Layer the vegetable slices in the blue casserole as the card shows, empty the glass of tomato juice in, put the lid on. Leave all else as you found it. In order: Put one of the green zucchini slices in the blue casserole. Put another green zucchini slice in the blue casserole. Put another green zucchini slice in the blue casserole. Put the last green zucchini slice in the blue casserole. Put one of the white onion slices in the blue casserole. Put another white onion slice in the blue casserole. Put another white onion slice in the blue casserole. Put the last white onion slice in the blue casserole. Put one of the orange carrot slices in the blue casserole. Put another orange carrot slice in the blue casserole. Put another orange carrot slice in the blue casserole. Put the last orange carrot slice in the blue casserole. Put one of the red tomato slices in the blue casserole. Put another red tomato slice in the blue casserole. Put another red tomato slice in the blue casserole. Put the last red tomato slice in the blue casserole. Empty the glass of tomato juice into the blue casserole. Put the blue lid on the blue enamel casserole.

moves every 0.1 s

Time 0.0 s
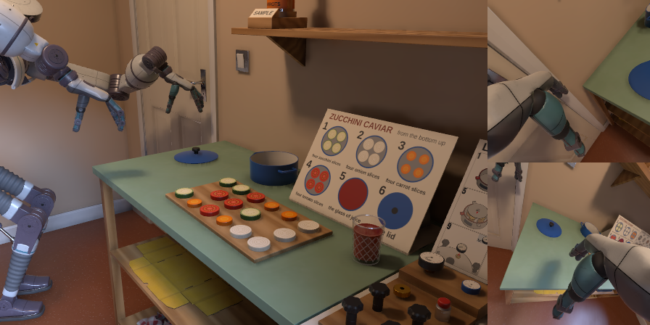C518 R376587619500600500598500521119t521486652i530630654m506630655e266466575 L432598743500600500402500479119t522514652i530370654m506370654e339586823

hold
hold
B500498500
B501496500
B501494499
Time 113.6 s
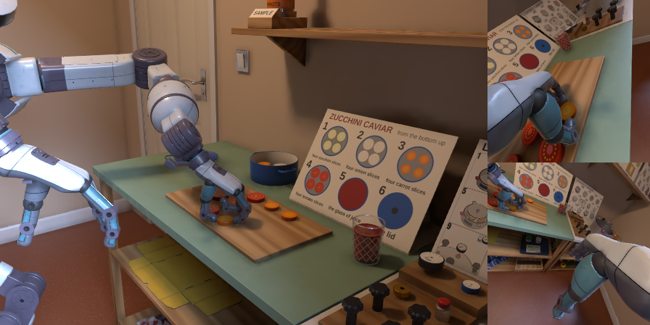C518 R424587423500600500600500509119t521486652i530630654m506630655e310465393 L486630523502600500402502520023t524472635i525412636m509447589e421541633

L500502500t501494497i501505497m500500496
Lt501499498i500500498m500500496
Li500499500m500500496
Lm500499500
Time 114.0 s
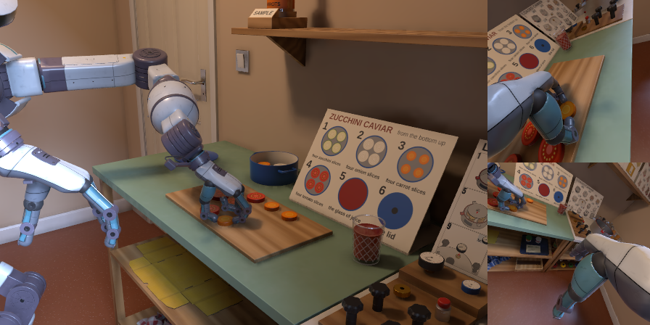C518 R424587423500600500600500509119t521486652i530630654m506630655e310465393 L486631523502600500402502520022t524471633i525412635m509446585e421541632

Lm500499503
Li500502500m500500505
Lt500498500i500503499m500500502
L500500500m500500499
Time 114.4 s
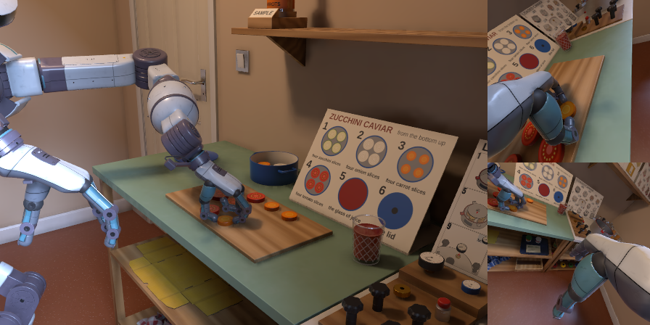C518 R424587423500600500600500509119t521486652i530630654m506630655e310465393 L486631523502600500402502520022t524471633i525412635m509446588e421541633

hold
Lm500500498
L500497500m500500498
L500495500
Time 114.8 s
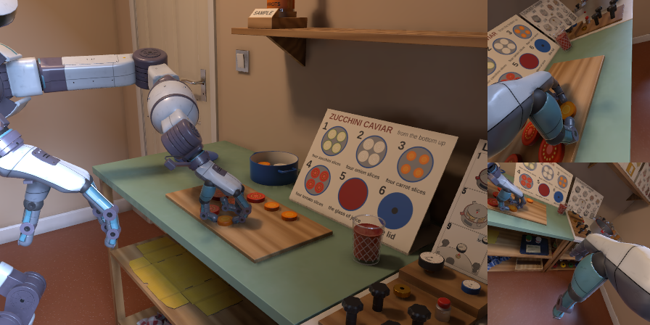C518 R424587423500600500600500509119t521486652i530630654m506630655e310465393 L486630523502600500402502520022t524471633i525412635m509446585e421541633

L500491500
L500488500
L500485500e499488501
L501483500
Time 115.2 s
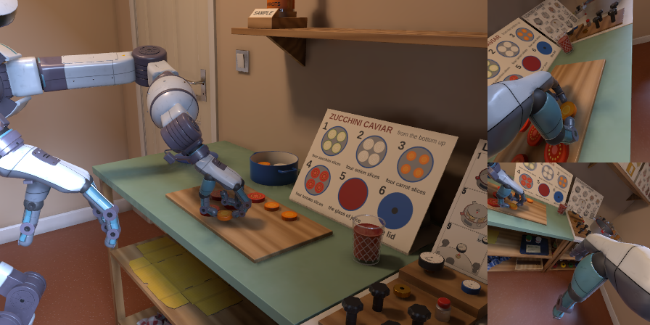C518 R424587423500600500600500509119t521486652i530630654m506630655e310465393 L486626523502600500402502520022t524471633i525412635m509446585e420538633

L502479504499501500500
L504474510499502500500
L508467522498505501500e488481522
L511464532497508501500e482479532
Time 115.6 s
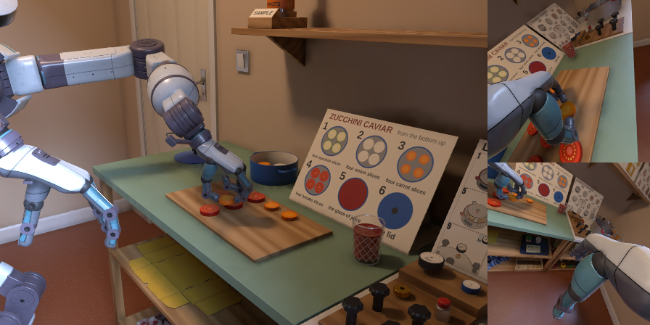C518 R424587422500600500600500509119t521486652i530630654m506630655e310465393 L488615527501600499403502524022t524471633i525412635m509446585e417532639

L515466541497509501500
L517473545496510502500
L519481549496510502500e477499537
L520491552496510501500e477504535
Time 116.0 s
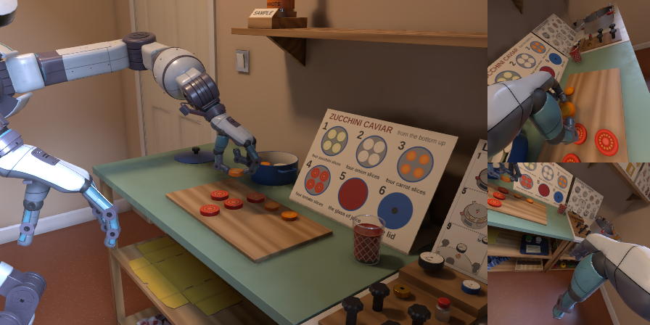C518 R424587423500600500600500509119t521486652i530630654m506630655e310465393 L495603545499600494407501537022t524471633i525412635m509446585e408528654

L520497553496509501500e480510530
L521499553496509501500e482514526
L520500553497509501500e484516522
L520500553497509501500e488518517
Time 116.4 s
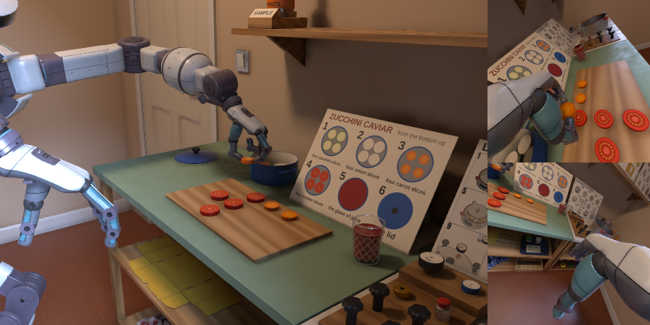C518 R424586423500600500600500509119t521486652i530630654m506630655e310465393 L503602567497599489413502549022t524471633i525412635m509446585e401533665

L520501553497509501500e490522514
L520501553497509501500e493523510
L520501553497509501500e497521505
L520502552497509501500e499520501
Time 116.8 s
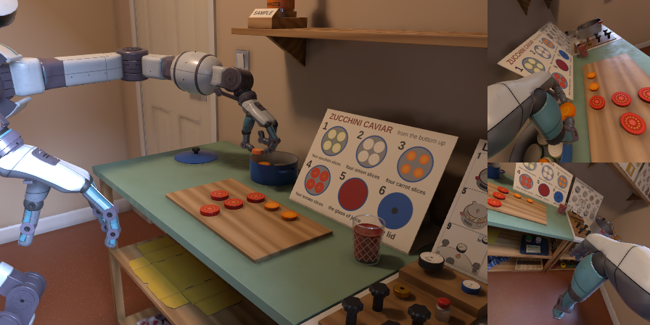C518 R424587423500600500600500509119t521486652i530630654m506630655e310465394 L512602589493599485421504561022t524471633i525412635m509446585e397542670

L519508550497509501500e504520496
L517513546497509501500e506520492
L513518532498507501500e507517490
L507518517499504501500
